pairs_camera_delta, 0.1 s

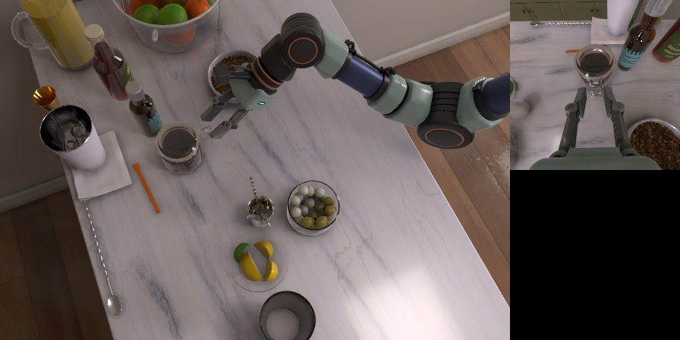R -77 -89 922, -67 54 51, -44 -84 32, 29. Base. Camera 912, 0 -36 -93

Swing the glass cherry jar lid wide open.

position x=-5 y=+2 z=+0 rotation rx=+0.0 ry=-0.2 rz=-0.5 grip=-12
